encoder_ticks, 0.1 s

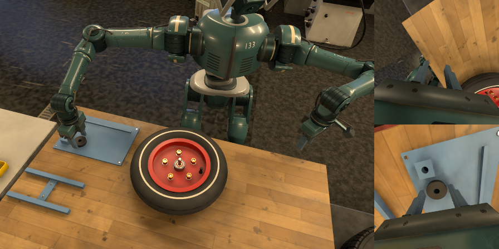R joints 103 85 -120 81 -86 73 95, 378 -581 31, 0 1 -100, -98 17 0, 58. L joints 100 61 -88 111 -81 98 90, 418 269 195, 0 -1 -100, 63 -78 1, 39. Torso joints 399. Base. Camera 981 -126 894, -65 -2 -76, -8 100 5
3223,3019,679,2971,1071,2882,3127,58,3191,2739,1047,3310,1131,3163,3074,39,399,0,0,2048

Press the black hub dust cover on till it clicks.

3205,3013,673,2966,1077,2859,3125,58,3191,2739,1047,3310,1131,3163,3074,39,399,0,0,2048
